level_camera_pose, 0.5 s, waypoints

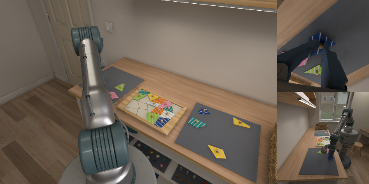R -287 701 960, -1 99 17, -1 -17 99, 12. Base. Camera 1580, 0 62 78, 100 1 0
R428675490499599517499483599012 B500500500

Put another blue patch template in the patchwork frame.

R452668481492599515457483589009
